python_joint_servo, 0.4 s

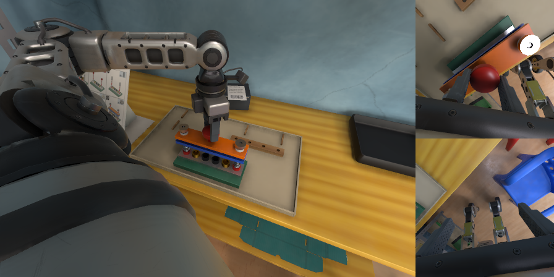R joints 114 31 -91 103 -67 97 -107, 393 -91 332, 0 0 -100, 0 -100 0, 110. L joints 42 87 -44 124 87 -89 16, 326 367 164, 1 0 -100, -34 -94 0, 46. Torso joints 415. Base. Head 53 45. Camera 89 65 511, 43 57 -70, 80 -60 0
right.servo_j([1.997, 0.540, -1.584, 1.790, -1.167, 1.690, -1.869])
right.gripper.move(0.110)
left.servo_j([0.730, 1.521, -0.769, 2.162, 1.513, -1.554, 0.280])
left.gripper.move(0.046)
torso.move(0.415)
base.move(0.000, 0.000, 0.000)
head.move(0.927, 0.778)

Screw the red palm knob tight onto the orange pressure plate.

left.servo_j([0.715, 1.519, -0.755, 2.157, 1.516, -1.556, -0.627])
left.gripper.move(0.036)
